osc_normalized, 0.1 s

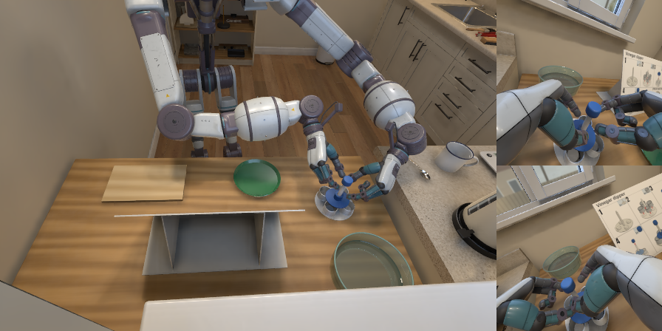R 669 296 125, 60 52 -61, 65 -76 -1, 21, tips 22 29 153, 22 86 154, 9 54 93. L 697 340 94, -23 -69 -68, -95 32 0, 20, tips 22 -31 153, 23 -87 155, 9 -54 93. Base. Camera 1060 -165 761, -61 23 -76, 28 96 6

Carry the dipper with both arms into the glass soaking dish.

[0.023, 0.025, -0.023, 0.000, 0.000, 0.000, 0.72, -0.006, 0.005, 0.000, 0.000, 0.000, 0.000, 0.000, 0.000, 0.000, -0.004, -0.020, -0.025, 0.000, 0.000, 0.000, 0.76, 0.000, -0.007, 0.000, 0.002, 0.012, 0.000, 0.000, 0.000, 0.000, 0.000, 0.000, 0.000]
